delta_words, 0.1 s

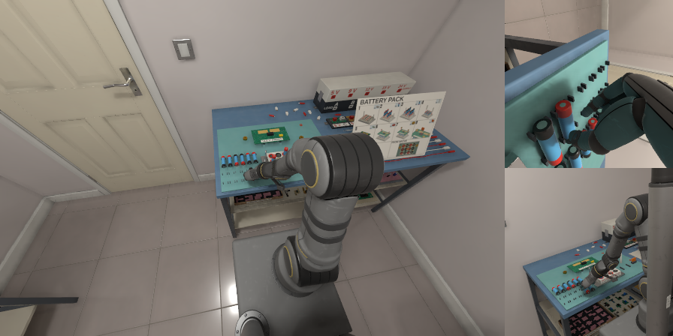R -1 609 435, 1 73 68, -97 18 -18, 12, tips 13 22 104, 13 57 105, 5 36 62. Base. Camera 651, 0 79 61, 100 0 0

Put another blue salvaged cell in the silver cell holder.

R down 6 close 1t500500500i500500500m500500500 B500500500
